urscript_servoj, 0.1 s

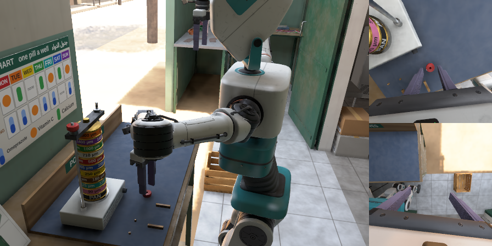R joints 166 52 -138 80 126 -115 17, 373 -415 1279, 0 0 -100, 0 -100 0, 128. L joints 112 62 -123 130 89 -73 59, 343 257 915, 0 0 -100, -10 -100 0, 48. Torso joints 384. Base. Camera -65 1078 1596, 29 -86 -43, -94 -33 3
servoj([2.8930, 0.9128, -2.4081, 1.3992, 2.1941, -2.0115, 0.3015]) # right
rq_move(0) # right
servoj([1.9632, 1.0883, -2.1524, 2.2684, 1.5582, -1.2786, 1.0339]) # left
rq_move(160) # left
set_torso([0.384])
set_base([0.000, 0.000, 0.0000])

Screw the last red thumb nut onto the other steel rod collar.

servoj([1.9234, 1.0800, -2.1661, 2.2566, 1.5165, -1.2480, 1.0403]) # left
